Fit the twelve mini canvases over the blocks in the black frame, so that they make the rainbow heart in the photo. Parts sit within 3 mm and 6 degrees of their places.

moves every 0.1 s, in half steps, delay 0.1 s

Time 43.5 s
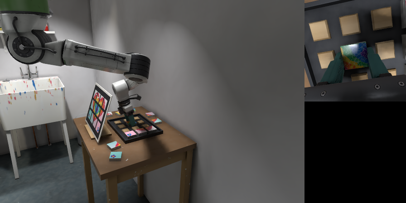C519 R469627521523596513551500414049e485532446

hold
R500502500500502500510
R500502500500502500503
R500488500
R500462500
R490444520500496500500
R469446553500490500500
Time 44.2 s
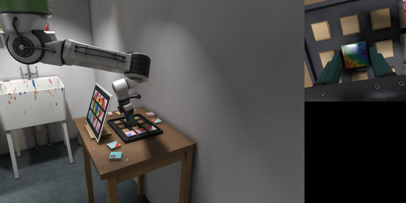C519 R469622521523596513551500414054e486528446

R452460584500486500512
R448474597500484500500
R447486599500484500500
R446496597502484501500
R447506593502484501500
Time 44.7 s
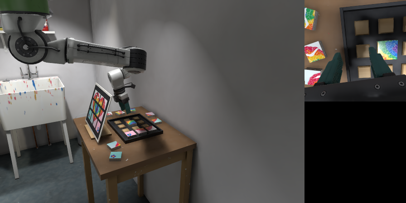C519 R457614544521596516562500421064e478527468

R451516588501486498500
R459528575501488498500
R469536555502490501500
R481532534502492501500
R492516514
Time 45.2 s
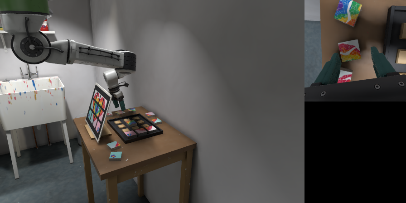C519 R446621563519596519570500429064e467533483

hold
hold
R500500500
R500502500
R501514502
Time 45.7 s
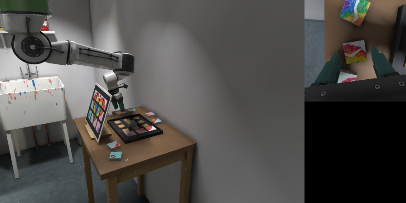C519 R445622564519596519571500429064e466534483

R503528505501502498500
R501532504
R499526502
R501516498
hold
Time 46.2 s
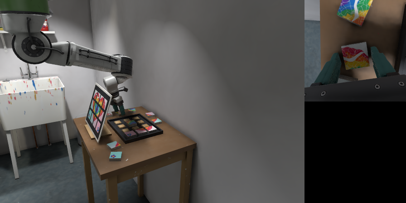C519 R446629565520596519570500429064e464538485

hold
hold
R500498500500500500477
hold
hold
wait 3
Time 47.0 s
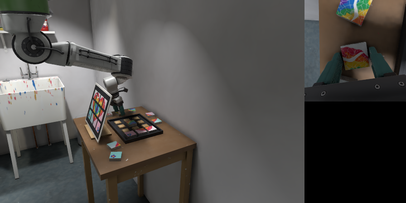C519 R446629565520596519570500429050e464538485

hold
hold
R500484500500500500490
R500458500
R517442484500504500500
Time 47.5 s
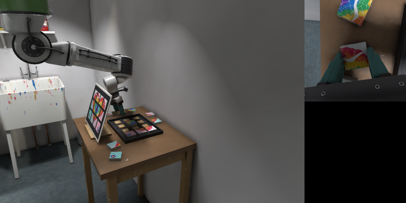C519 R446625565520596520570500429049e465535484

R545444455499510502500
R568454433501514502500
R580468422499514502500
R580482420498514499500
R582490420498516499500
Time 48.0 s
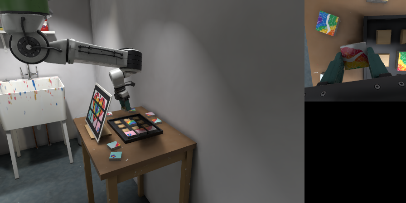C519 R462615549521596518562500422049e479528467

R580500422500516500500
R577508425500514500500
R563518435500512500500
R551528448500510500500
R533528468500506500500
